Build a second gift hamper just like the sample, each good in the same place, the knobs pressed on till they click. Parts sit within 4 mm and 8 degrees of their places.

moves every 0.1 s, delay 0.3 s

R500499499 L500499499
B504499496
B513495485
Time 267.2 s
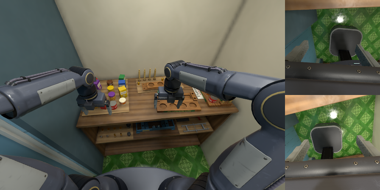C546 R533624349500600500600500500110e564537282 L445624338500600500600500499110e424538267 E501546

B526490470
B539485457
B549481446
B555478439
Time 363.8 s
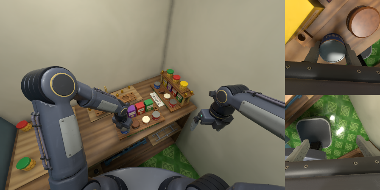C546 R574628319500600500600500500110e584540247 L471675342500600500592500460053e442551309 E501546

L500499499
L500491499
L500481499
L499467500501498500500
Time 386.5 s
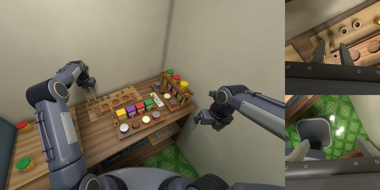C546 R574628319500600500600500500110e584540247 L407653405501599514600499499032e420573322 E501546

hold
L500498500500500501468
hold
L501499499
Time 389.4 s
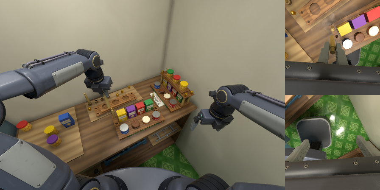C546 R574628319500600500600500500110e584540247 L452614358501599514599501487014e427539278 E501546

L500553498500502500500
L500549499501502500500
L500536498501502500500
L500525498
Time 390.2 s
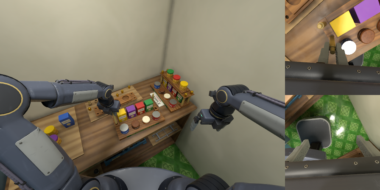C546 R574628319500600500600500500110e584540247 L457648353502599514598500482014e429542288 E501546

hold
L501501499
L501502499
L501504498
L500505498
L500506499
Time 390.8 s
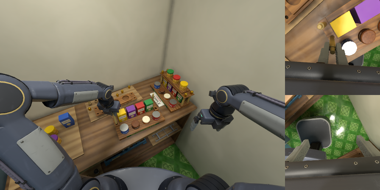C546 R574628319500600500600500500110e584540247 L457649353502599514598500482014e429542289 E501546

L499505499
L500505499
L500505499
L500505499
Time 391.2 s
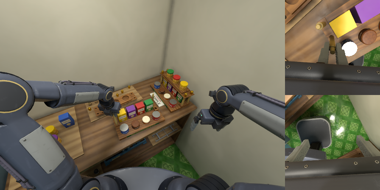C546 R574628319500600500600500500110e584540247 L457651353502599514598500482014e430542291 E501546

L499506499
L500506499
L500505499
hold
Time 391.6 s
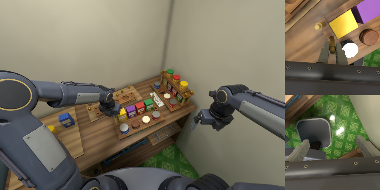C546 R574628319500600500600500500110e584540247 L457653353502599514598500482014e430543292 E501546

hold
hold
hold
L500500499
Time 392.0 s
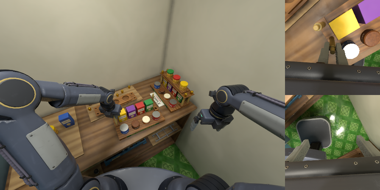C546 R574628319500600500600500500110e584540247 L457655353502599514598500482014e431544293 E501546

L499500499
hold
hold
hold
L499500499500500500510
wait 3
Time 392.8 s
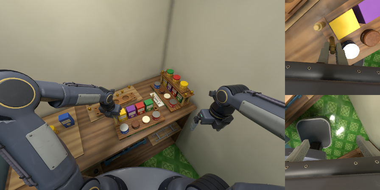C546 R574628319500600500600500500110e584540247 L457655353503599514598500482014e430544293 E501546

L500500500
hold
L500495499
L500486499
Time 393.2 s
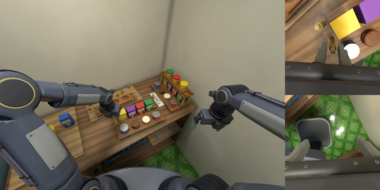C546 R574628319500600500600500500110e584540247 L457656353503599514598500482024e430544293 E501546

L499474500500500500508
L496461502
L487462509
L472478520
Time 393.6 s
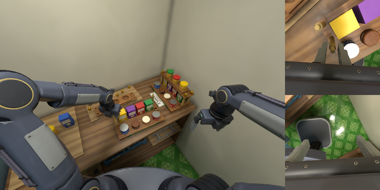C546 R574628319500600500600500500110e584540247 L457653353503599514598500482024e430543292 E501546

L459494530
L454502533
L454504533
L455504532
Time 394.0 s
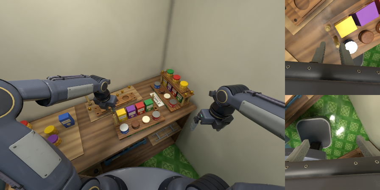C546 R574628319500600500600500500110e584540247 L451640358503599514598500482032e427541286 E501546

L455504533
L454504534
L454504533
L456504532
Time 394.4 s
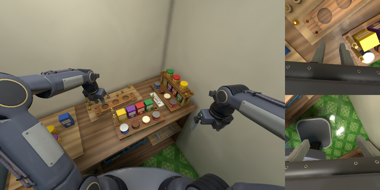C546 R574628319500600500600500500110e584540247 L433642371503599513598499482032e423547295 E501546

L456504532
L457504532
L462503528
L473502520
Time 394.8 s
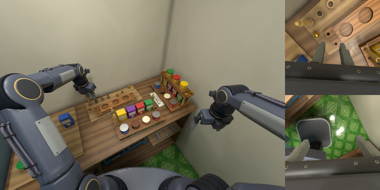C546 R574628319500600500600500500110e584540247 L414643385503599513598499482032e419556305 E501546

L484500512
L493499505
hold
hold
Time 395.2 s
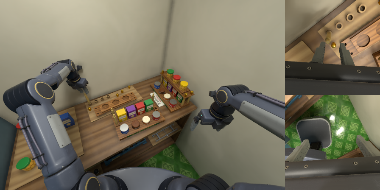C546 R574628319500600500600500500110e584540246 L398645397503599513598499482032e414568315 E501546

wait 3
L501498499
hold
L501499499
hold
